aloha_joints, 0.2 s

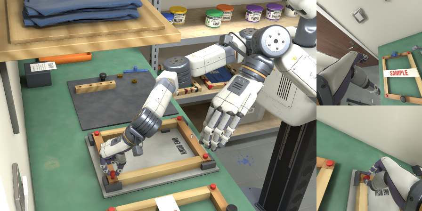R joints 81 3 -82 48 42 -81 79, 746 -61 72, 0 0 -100, 85 -53 0, 5, tips 15 32 124, 16 59 125, 7 45 63, -10 43 55, -22 42 50. L joints 110 41 -71 84 71 -102 50, 610 255 412, 0 0 -100, -97 -24 0, 96, tips 15 12 123, 21 -106 124, 4 -106 125, -13 -107 122, -28 -104 102. Torso joints 628. Base. Camera 1096 750 924, -44 -70 -56, -86 50 5
[1.925, 0.719, -1.238, 1.466, 1.236, -1.781, 0.874, 1.00, 0.015, 0.012, 0.123, 0.021, -0.106, 0.124, 0.004, -0.106, 0.125, -0.013, -0.107, 0.122, -0.028, -0.104, 0.102, 1.408, 0.060, -1.434, 0.835, 0.730, -1.413, 1.384, 0.05, 0.015, 0.032, 0.124, 0.016, 0.059, 0.125, 0.007, 0.045, 0.063, -0.010, 0.043, 0.055, -0.022, 0.042, 0.050, 0.628, 0.000, 0.000, 0.000]

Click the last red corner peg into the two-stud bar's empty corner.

[1.924, 0.716, -1.239, 1.460, 1.234, -1.778, 0.871, 1.00, 0.015, 0.012, 0.123, 0.021, -0.106, 0.124, 0.004, -0.106, 0.125, -0.013, -0.107, 0.122, -0.028, -0.104, 0.102, 1.400, 0.054, -1.435, 0.819, 0.731, -1.403, 1.379, 0.00, 0.017, 0.046, 0.120, 0.018, 0.045, 0.120, 0.007, 0.045, 0.063, -0.011, 0.044, 0.055, -0.022, 0.042, 0.050, 0.628, 0.000, 0.000, 0.000]
